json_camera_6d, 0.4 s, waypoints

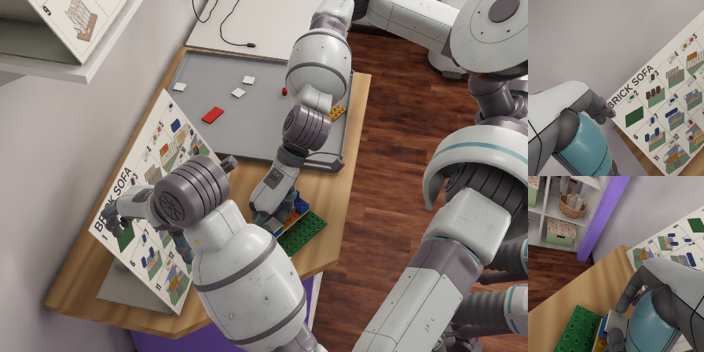R 19 114 1397, 1 66 75, -75 50 -43, 13, tips 25 34 134, 26 80 136, 9 56 79. L -194 112 1076, 0 66 75, 87 37 -32, 119, tips 21 14 152, 30 -130 154, 6 -130 154. Base. Camera 1183, 1 -66 -75
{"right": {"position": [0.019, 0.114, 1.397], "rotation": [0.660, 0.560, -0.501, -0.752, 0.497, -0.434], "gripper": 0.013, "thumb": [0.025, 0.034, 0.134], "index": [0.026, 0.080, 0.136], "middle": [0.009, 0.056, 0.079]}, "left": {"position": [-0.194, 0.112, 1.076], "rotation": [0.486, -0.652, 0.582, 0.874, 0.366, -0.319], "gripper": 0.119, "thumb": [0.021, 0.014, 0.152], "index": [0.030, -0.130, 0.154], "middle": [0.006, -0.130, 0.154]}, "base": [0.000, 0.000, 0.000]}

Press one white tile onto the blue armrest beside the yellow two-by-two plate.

{"right": {"position": [0.019, 0.117, 1.401], "rotation": [0.659, 0.560, -0.501, -0.752, 0.496, -0.435], "gripper": 0.000, "thumb": [0.024, 0.038, 0.131], "index": [0.027, 0.073, 0.133], "middle": [0.009, 0.055, 0.080]}, "left": {"position": [-0.193, 0.112, 1.076], "rotation": [0.486, -0.653, 0.581, 0.874, 0.366, -0.319], "gripper": 0.119, "thumb": [0.021, 0.014, 0.152], "index": [0.030, -0.130, 0.154], "middle": [0.006, -0.130, 0.154]}, "base": [0.000, 0.000, 0.000]}
